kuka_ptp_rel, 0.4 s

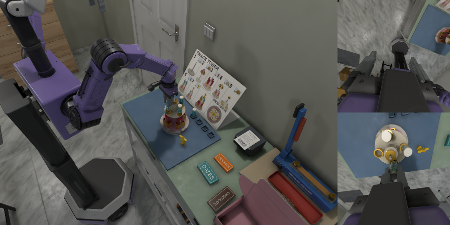R joints 159 13 -1 112 -2 -55 28, 463 -297 221, 0 0 -100, -14 -99 0, 20. L joints 157 34 55 78 16 -144 93, 443 226 543, 0 0 -100, 0 -100 0, 94. Torso joints 789. Base. Camera -56 -882 1056, 43 48 -76, 74 -67 0

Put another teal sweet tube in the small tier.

R: PTP_REL {A1 -0.96, A2 0.36, A3 -0.19, A4 0.47, A5 -0.79, A6 2.13, A7 -0.73}
R: GRIP(0.0)
